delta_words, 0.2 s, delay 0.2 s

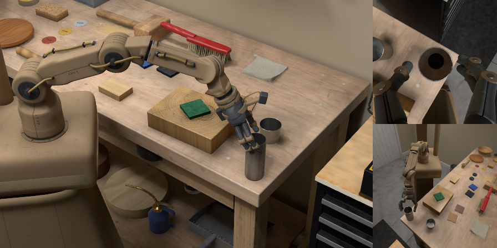R 141 984 1185, 50 87 -6, -12 0 -99, 66, tips 0 -40 123, 10 40 123, -10 40 123. Camera 1986, -2 62 78, 100 3 0

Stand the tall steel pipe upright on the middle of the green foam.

R right 2 down 11 open 1t500499500i500500500m500500500
